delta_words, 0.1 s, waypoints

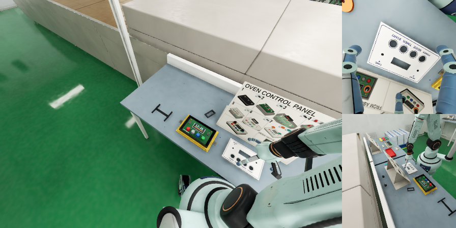R 419 613 112, -1 100 1, -78 -1 63, 142, tips 0 -91 141, 79 45 141, -79 46 141. Base. Camera 1536, 0 86 51, 100 0 0

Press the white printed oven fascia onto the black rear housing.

R right 3 down 2 near 4 ccw 2t500500500i500501500m500499500 B500500500
